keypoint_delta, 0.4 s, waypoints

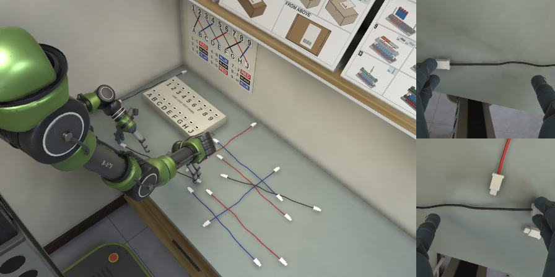R -107 1182 857, -12 99 7, 86 14 -50, 122, tips 0 -70 146, 12 69 146, -12 69 146. L -305 1167 973, 13 99 -7, 85 -15 -50, 122, tips 0 70 145, 12 -69 147, -12 -69 147. Base. Camera 1218, 0 76 65, 100 0 0

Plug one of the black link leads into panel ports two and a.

R498499500507501498499499502t500500499i500500500m500501501 L509512493494502503502498501t500500500i500500500m500499500 B500501500
